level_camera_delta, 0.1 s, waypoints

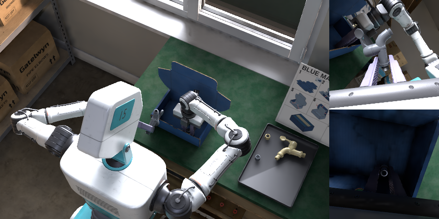R 44 1789 984, 0 100 0, 86 0 -50, 25. L -117 1647 925, 91 3 -42, -16 -90 -41, 28. Base. Camera 2549, -3 85 53, 100 3 0

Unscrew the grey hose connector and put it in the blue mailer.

R500499500501500500508 L500500500500500500472 B500500500
